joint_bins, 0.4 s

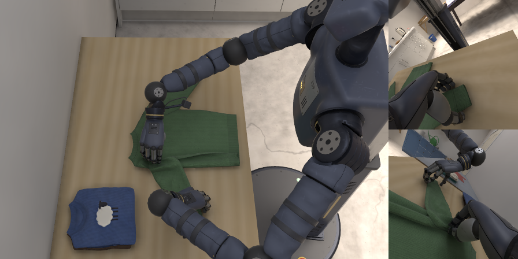R joints 45 11 -55 63 91 -60 -68, 533 73 26, -4 31 -95, -2 95 31, 0, tips 13 39 125, 17 52 126, 4 51 125, -13 47 121, -27 49 109. L joints 42 50 -60 90 96 -93 -109, 400 254 19, 0 0 -100, 78 62 0, 65, tips 15 -7 124, 21 -86 125, 4 -87 125, -12 -87 121, -27 -87 110. Torso joints 731. Base. Camera 407 780 1327, 1 -54 -84, -100 -9 4

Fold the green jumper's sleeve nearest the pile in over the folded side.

128 128 128 128 128 128 128 0 128 128 128 128 128 128 128 128 128 128 128 128 128 128 128 127 128 128 128 128 129 128 172 128 128 128 128 128 128 128 128 128 128 128 128 128 128 128 128 128 128 128
